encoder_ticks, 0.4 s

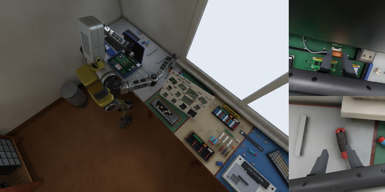R joints 75 19 -85 42 81 -52 -1, 684 -167 81, 42 19 -89, 41 -91 0, 44. L joints 92 43 -118 109 72 -59 77, 433 175 57, 18 -3 -98, 7 -100 5, 23. Torso joints 398. Base. Camera -53 -726 1268, 23 34 -91, 79 -61 -2
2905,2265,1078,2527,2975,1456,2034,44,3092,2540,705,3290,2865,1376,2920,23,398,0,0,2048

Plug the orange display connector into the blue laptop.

2905,2265,1078,2527,2975,1456,2033,44,3059,2534,699,3273,2832,1404,2924,0,398,0,0,2048
